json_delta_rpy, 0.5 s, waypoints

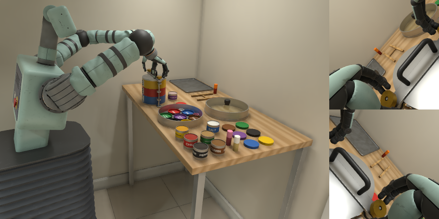R 613 15 171, -1 0 -100, 99 -10 -1, 34, tips 12 15 105, 20 62 105, 5 62 105. L 640 169 170, 0 -2 -100, -96 28 -1, 33, tips 13 -16 105, 21 -62 105, 6 -63 106. Base. Camera -41 -1049 503, 50 77 -38, 84 -54 3

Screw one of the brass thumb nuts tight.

{"right": {"position": {"x": 1.1, "y": -0.8, "z": -0.6}, "rotation": {"roll": 0.3, "pitch": -0.6, "yaw": 50.9}, "grip": 0.42, "thumb": {"thumb_x": 0.5, "thumb_y": 0.2, "thumb_z": 0.0}, "index": {"index_x": 0.0, "index_y": 0.2, "index_z": 0.0}, "middle": {"middle_x": 0.0, "middle_y": 0.2, "middle_z": 0.0}}, "left": {"position": {"x": 1.1, "y": -0.2, "z": 0.6}, "rotation": {"roll": 0.0, "pitch": 1.4, "yaw": 51.1}, "thumb": {"thumb_x": -0.3, "thumb_y": 0.4, "thumb_z": 0.0}, "index": {"index_x": -1.0, "index_y": -0.4, "index_z": 0.0}, "middle": {"middle_x": 0.0, "middle_y": 0.7, "middle_z": 0.0}}, "base": {"forward": 0.1, "left": -0.1, "turn_left": 0.0}}
